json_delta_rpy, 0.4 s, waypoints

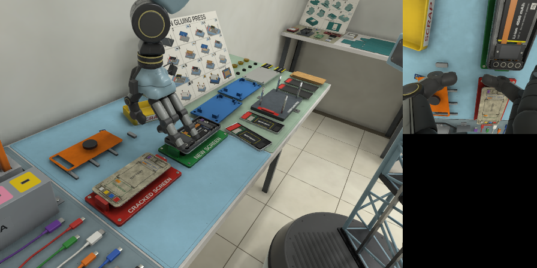R 789 -87 868, -1 0 -100, -78 63 1, 46, tips 0 -36 159, 30 124 158, 0 33 160, -30 124 157. Camera 740 554 1285, -12 -82 -56, -99 7 10

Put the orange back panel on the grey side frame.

{"arm": {"position": {"x": 147.0, "y": 26.3, "z": -11.1}, "grip": 0.29, "thumb": {"thumb_x": 0.0, "thumb_y": 0.6, "thumb_z": -0.3}, "index": {"index_x": 0.0, "index_y": 1.2, "index_z": -0.5}, "middle": {"middle_x": 0.0, "middle_y": 0.5, "middle_z": 0.2}, "ring": {"ring_x": 0.0, "ring_y": 0.4, "ring_z": -0.2}}}
